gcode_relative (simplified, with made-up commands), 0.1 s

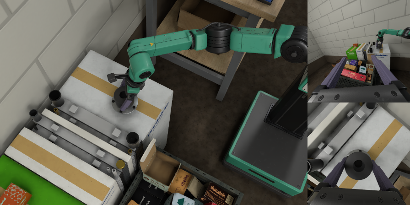R 404 -665 770, 19 -29 -94, -82 -57 1, 74. L 416 96 1013, 40 -91 -11, -92 -38 -11, 80. Camera 818 -305 1878, -37 -20 -91, -49 87 1

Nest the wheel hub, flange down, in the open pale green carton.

T1 G91 G1 X0.8 Y13.6 Z14.8 A0.0 B-0.2 C0.5 S63.0
T2 G91 G1 X-0.4 Y0.3 Z0.1
